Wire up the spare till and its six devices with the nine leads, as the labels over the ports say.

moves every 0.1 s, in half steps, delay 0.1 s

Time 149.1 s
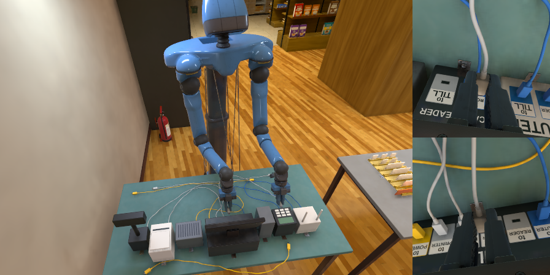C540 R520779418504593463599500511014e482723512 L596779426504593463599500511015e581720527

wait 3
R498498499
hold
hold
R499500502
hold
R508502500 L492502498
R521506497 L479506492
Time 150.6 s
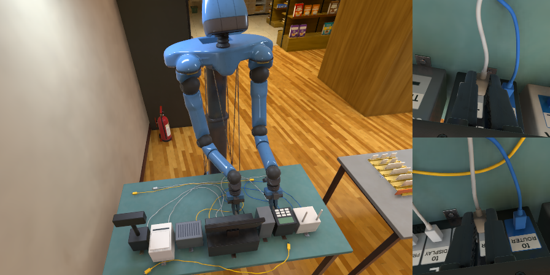C540 R532785416504593463599500510014e487721506 L585784421505593463599499511015e578719523

R507512481 L497512481
R502502484 L500502484
R500496484 L502496484
R500496484 L502496484
R502498478 L504498478
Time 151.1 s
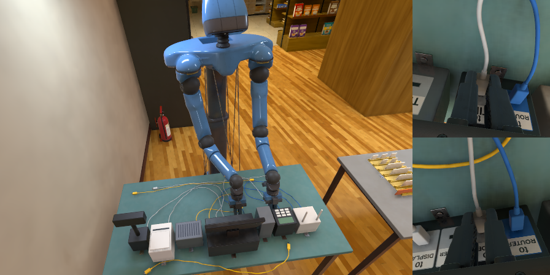C540 R533787412504593464599500511014e490718501 L584787417504593464599500511015e578715517

R504500470496500499500 L504500470496500501500
R505504464 L506504462
R505508458494500498500 L505508456494500498500
R506512452 L506510452
R507512450492500498500 L507512450
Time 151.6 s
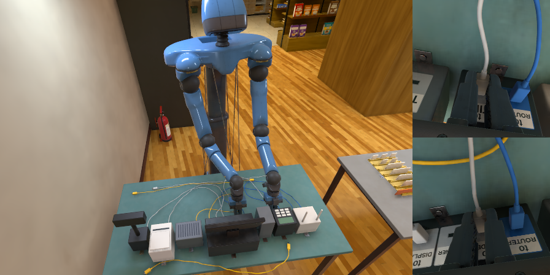C540 R533787410504593464599500511014e492716497 L584787416504593464599500511015e578712512

R505512456 L506512454494500500500
R505512456
hold
hold
R507514450 L505514450
R506516446 L506516446
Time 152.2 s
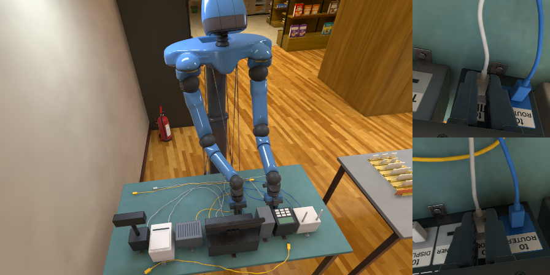C540 R533787410504593463599500511014e493715496 L585787415504593463599500511015e578711510

hold
R505516448 L506516446494500500500
R505512456 L506512454
R505510466496500499500 L503510464
R503506480498500499500 L502506478498500499500
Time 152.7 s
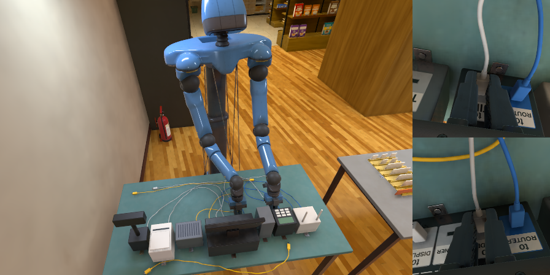C540 R533787410504593463599500511014e493716496 L585787415504593463599500511015e578711510

R500502492 L500502492
R501500498500500500500 L499500498
R499498502 L498498501500500500500
R499498504
L498498501
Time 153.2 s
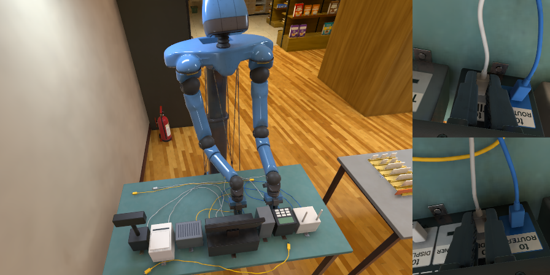C540 R533787410504593463599500511014e491718499 L585787415504593463599500511015e578715515

hold
R499498504
R498498506500500500514 L497498503499500502514
R498498506
hold
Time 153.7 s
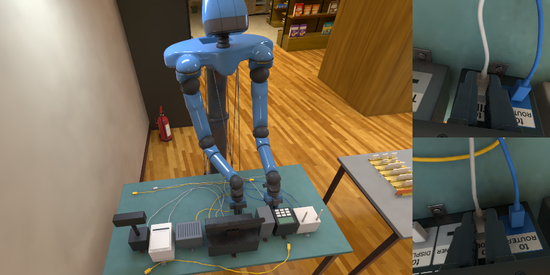C540 R533787410504593463599500511014e491718499 L585787415504593463599500511015e578715515

L498498506500500500500
hold
hold
hold
hold
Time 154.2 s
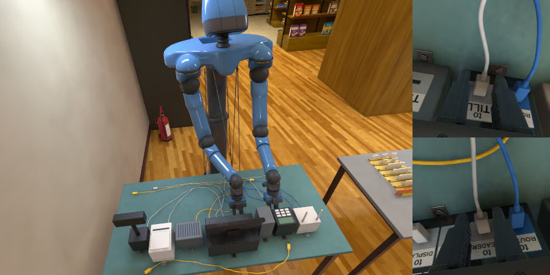C540 R533787411504593463599500511028e491718500 L584787416504593463599500511029e578715516

hold
R498484508 L500486508
R495468517500502500500 L498470516
R484454531500506500500 L498456531500496500500
R465450538500510500500 L501450542500490500500
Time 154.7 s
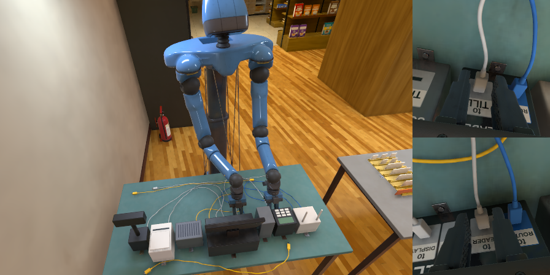C540 R533784412504593463599500510028e490719502 L584784417504593463599500511029e578716518

R436468541500520500500 L506466549500480500500
R411490541500530500500 L509486552500470500500
R399502540500534500500 L513500553500466500500
R397504539500534500500 L513504553500466500500
R399504540499536502500 L513504553500466500500
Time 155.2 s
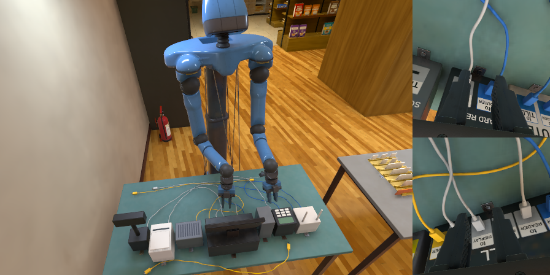C540 R514777423497593463599499489028e480724516 L586777431511593464595501532029e576722531

R399504540501536502500 L513504553501466498500
R399502540502534501500 L513504553501466498500
R399502540500534500500 L513502553500466500500
R399504540499534502500 L513502553500466500500
R399504538499534502500 L513504553500466500500
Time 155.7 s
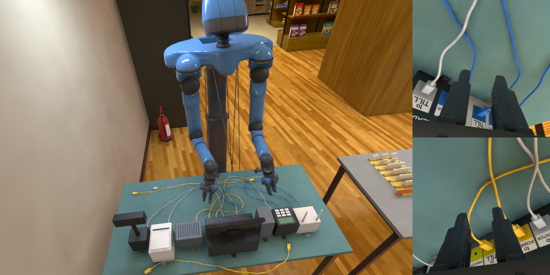C540 R486778434485593467590499457028e472726530 L590778446523593470580500561029e575725543

R401502538499534502500 L513504553500466500500
R401502540499534502500 L513504553502468501500
R399502540499534502500 L512504555502468501500
R399502540500532500500 L512504555500466500500
R401502540500532500500 L511504553500466500500
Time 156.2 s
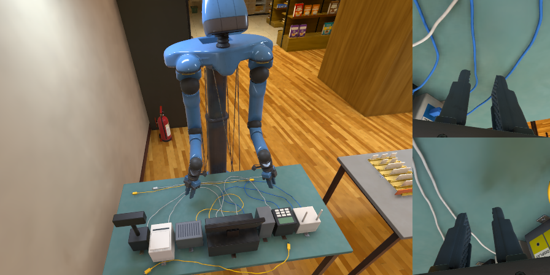C540 R458778445474593473572500431028e471726541 L593779461531593479556500583029e575726553

R401504540501532502500 L513504553501466498500
R399502538501534502500 L512504555501466498500
R399502540499534502500 L511504554500466500500
R400502542499532502500 L512508555500466500500
R402504544501532502500 L512512555502466501500
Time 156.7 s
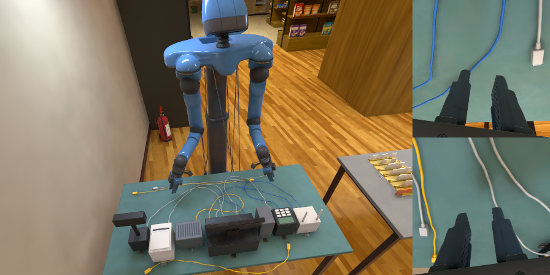C540 R431779456468593482547499412028e474726543 L597780476536593490527500596029e575726562

R405510546501532502500 L511514554502468501500
R411516547500532500500 L508516550500468500500
R424520544500528500500 L507516543500472500500
R441520536501522502500 L507512535500478500500
R458516524501514502500 L506508526500486500500
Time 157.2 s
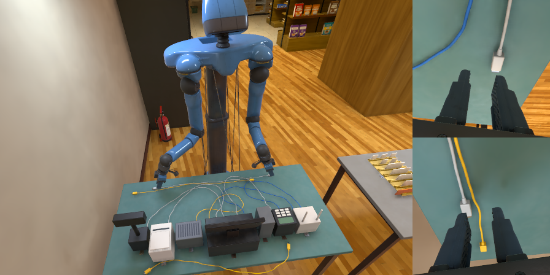C540 R406783469464593493519500402028e475726538 L599784489537593501497500600029e575726569

R474510514500508500500 L502506515500492500500
R488506507500504500500
hold
hold
hold
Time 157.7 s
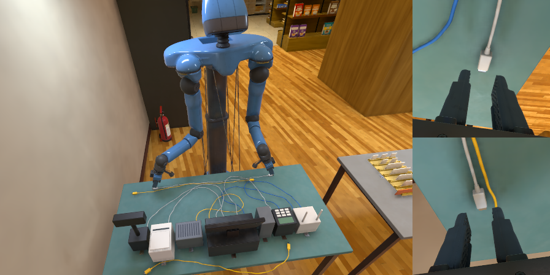C540 R400785473463593496512500401028e473726536 L600785493537593504489500599029e575726571

hold
R500512500500500500492 L499510502500500500492
R500524500 L497524503
R500532500500498500500 L495534503501502498500
R501536498 L496540501
R500532500499498502500 L498532499
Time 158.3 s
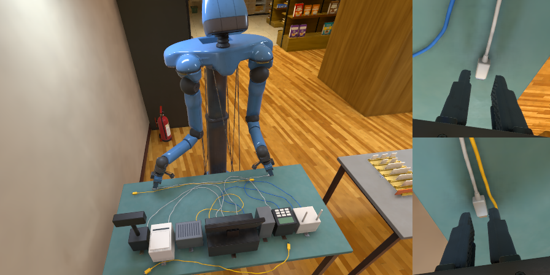C540 R400790473463593496512500401020e473726536 L600790494538593504489500599021e575726571

R500522500 L500520500
R500510500500498500500 L500510500
hold
R500504500
R500504500500500500480 L500498500500500500480
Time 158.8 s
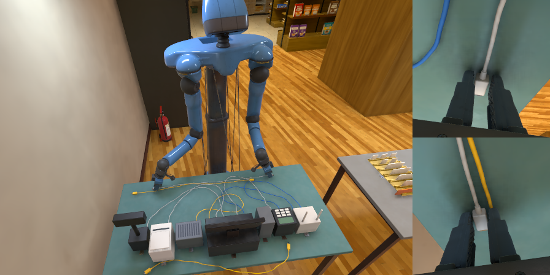C540 R400795473463593495514500401020e473726535 L599795494538593504490500599021e575726570

hold
hold
hold
hold
hold
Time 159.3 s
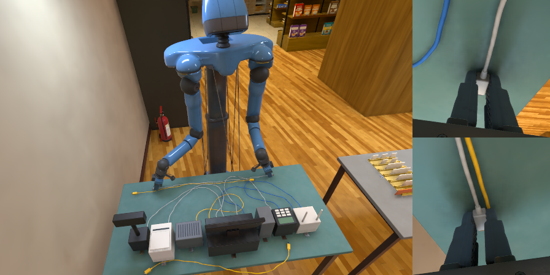C540 R400795473462592494514500401014e473726536 L599795494538593504490500599015e575726570

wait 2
R501488504 L496484501
R505470503 L491466502500502500500
R514446495500496500500 L485448496500508500500
R526432486500490500500 L481436487500514500500
R550444468501480498500 L481448468502522501500
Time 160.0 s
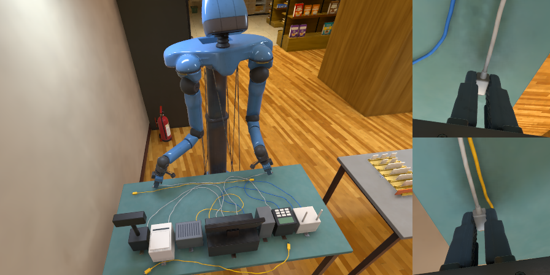C540 R401788472463593494515500401014e474726537 L597788493538593503492500600015e575726572

R571466448501470498500 L486470451502532501500
R582484441500464500500 L486484443500536500500
R587496444500462500500 L485492440499536502500
R590500449501464498500 L485496440499536502500
R591500452499464498500 L484498442498536499500
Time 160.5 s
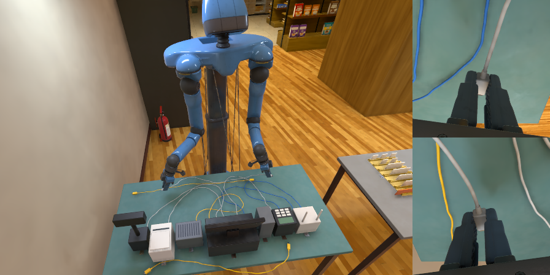C540 R423779459466593484545501411014e475726541 L593780479536593491525500597015e576726565

R593500454499464498500 L484498444500536500500
R592500456500462500500 L484498444500536500500
R592500456500462500500 L484498442500536500500
R593502454499464498500 L484500442499536502500
R593502454501464498500 L484498442499534502500
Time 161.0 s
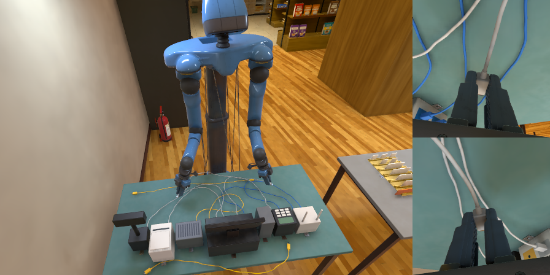C540 R448779446473593473572501431014e472726542 L588780463531593479556499583015e575726556

R590500455501464498500 L484498444498534499500
R590498457501464498500 L482498444498536499500
R589500459501462498500 L484498444500536500500
R590500457499462498500 L484498444500536500500
R588500457498464499500 L484498444500536500500
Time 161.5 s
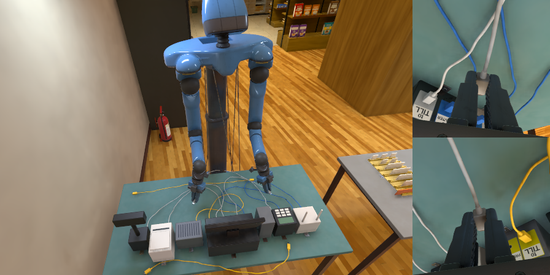C540 R473779435485593466592501460014e471726534 L584779447523593470581500559015e574725546

R588498457500464500500 L482498444499536502500
R587498459501464498500 L481498445499536502500
R587498461501464498500 L483498446500536500500
R582498462500466500500 L485498448500534500500
R571498467500470500500 L485498455500528500500
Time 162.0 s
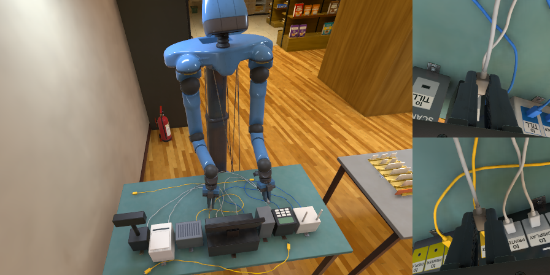C540 R497779423497593463600500493014e474726522 L579779432511593464596500528015e574723534

R559500474501476498500 L487498463498524499500
R540500482501482498500 L492498475500518500500
R525498490498488499500 L495498486500510500500
R512496495 L496496493
L498498499500502500500
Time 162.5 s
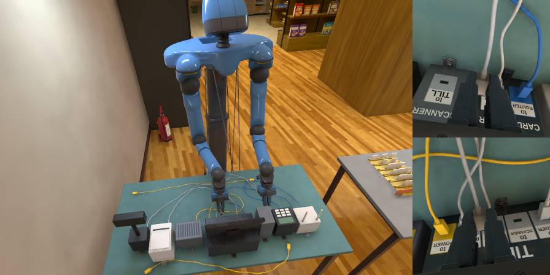C540 R509779417504593463599500511014e478724514 L576779424505593463599500512015e575720526

hold
hold
R515504500 L486506496
R532510496 L470512490
R550516492 L453516483
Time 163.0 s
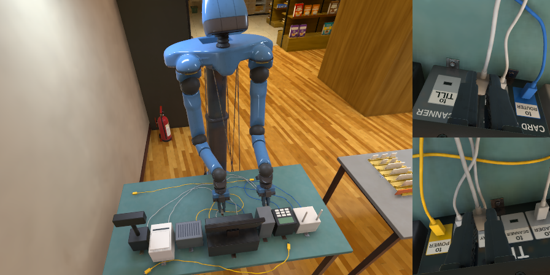C540 R511780417504593463599500511014e479724514 L574780424504593463599500511015e574719525

R559520489 L443522479
R547526485 L456528478
R528528480 L476530475498500501500
R511520480 L491520479
R505506483 L500506484
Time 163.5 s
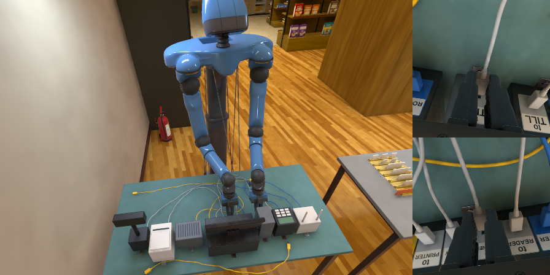C540 R523786413504593463599500511014e484721506 L564787417504593463599500511015e570716518

R502498484 L502498484
R500496484 L502496484
R501498482498500499500 L501496480
R502498476 L503498474
R502502469496500499500 L504502468
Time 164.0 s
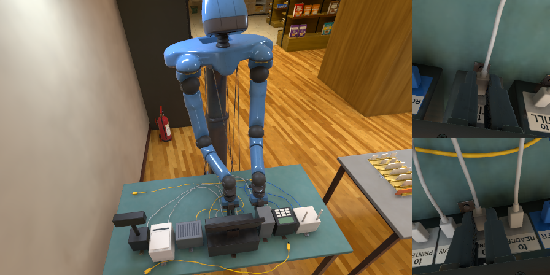C540 R523787410504593463599500511014e486720502 L564787415504593464599500511015e570713512

R504506462494500498500 L504506460494500500500
R505510456 L506508454
R504512452 L507510450492500500500
R504512453494500498500 L507512450
hold
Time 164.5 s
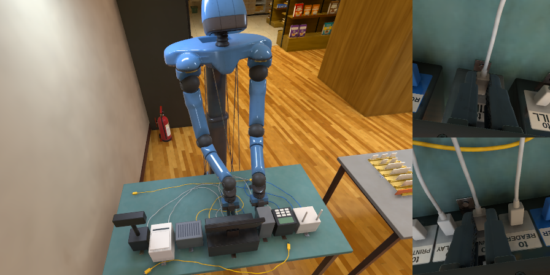C540 R523787408504593463599500511014e488718498 L564787413504593463599500511015e570709508

R505512458
hold
hold
hold
R504514452 L505514450
R506516446 L506516446
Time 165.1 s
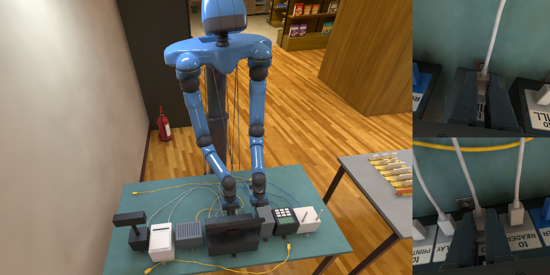C540 R523787408504593463599500511014e487718498 L564787413504593463599500511015e570709507

L506516444
R505516448 L506516446
R505514456 L506514454
R503510466 L503510464
R501506480496500499500 L502506478496498499500
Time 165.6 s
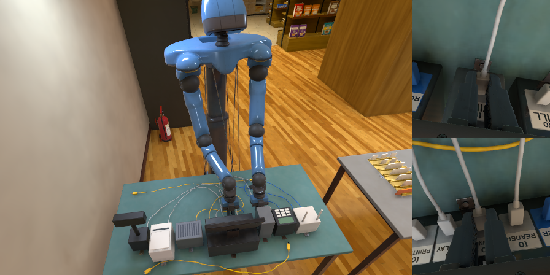C540 R523787408504593463599500511014e488718498 L564787413504593463599500511015e570709507

R500502492498500499500 L500502492498500499500
R501500498 L501500498
R499498502500500500500 L499498502
R499498502
hold
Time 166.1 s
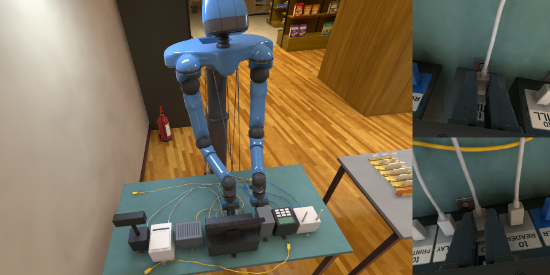C540 R523787408504593463599500511014e486720501 L564787413504593463599500510015e570713512

hold
R499498504
R498498506500500500514 L499498504500498500514
R498498506
hold
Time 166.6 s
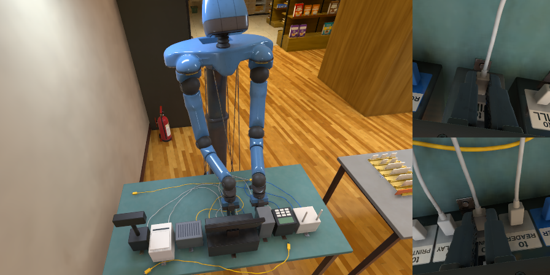C540 R523787408504593462599500511014e486720502 L564787413504593463599500511015e570713512

hold
hold
hold
hold
hold
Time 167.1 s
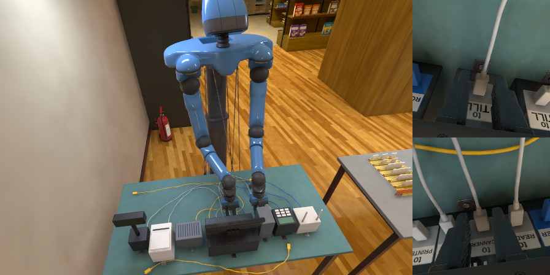C540 R523786409504593462599500511028e486720502 L564787414504593463599500511029e570713513

hold
R500484508 L498488506
R495466519500502500500 L498474514
R479454532500506500500 L497460528500498500500
R459450539500512500500 L497452536500494500500
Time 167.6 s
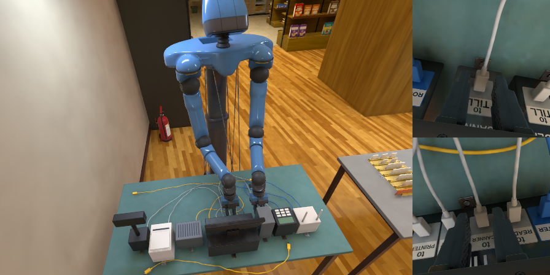C540 R523784410504593463599500511028e485721505 L564785414504593463599500511029e570714515

R428468539500520500500 L499464543500484500500
R402490534500526500500 L502484548500474500500
R392504532500530500500 L502498546500468500500
R391506531499532502500 L503502544500468500500
R392504532501532502500 L503504544500468500500
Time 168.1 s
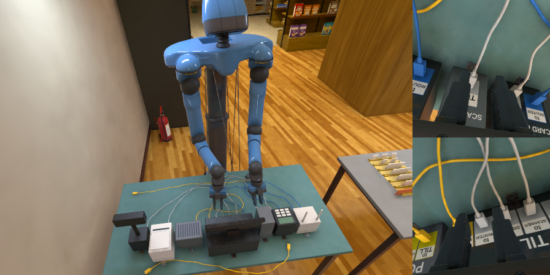C540 R502776421497593462600499491028e476725518 L564777427511593464596500529029e570720527

R394502532502530501500 L503504544500468500500
R394502534500530500500 L502504546502468501500
R392502534499532502500 L504504547502468501500
R392502534499532502500 L503502544501468498500
R392504534499530502500 L500504546501470498500
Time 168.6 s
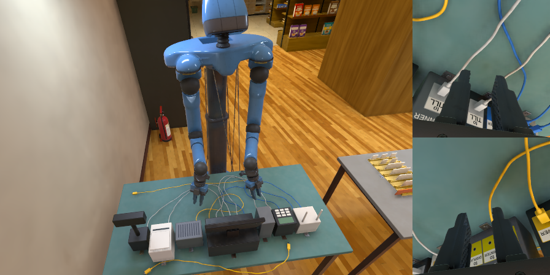C540 R472777430486593465592500462028e471726530 L565778439521593469582500557029e570723535

R392504532499530502500 L502504546500470500500
R392502532500532500500 L502504546500468500500
R394502534500532500500 L503502544500468500500
R394502534501530502500 L500504546500468500500
R392502534501530502500 L500502546500468500500
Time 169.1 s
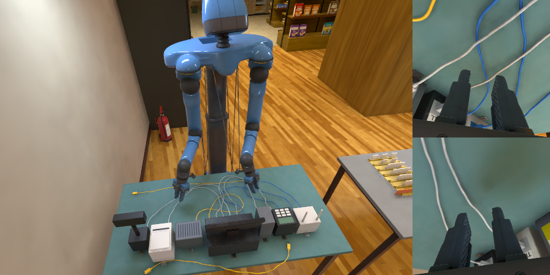C540 R443778439477593471577499437028e471726535 L565779452530593477562500579029e570725542

R392504534499532502500 L502504548502468501500
R392504534499532502500 L502504546502468501500
R392502532502532501500 L502504546500468500500
R394502532502530501500 L500504546500468500500
R392502534499530502500 L500506546500470500500
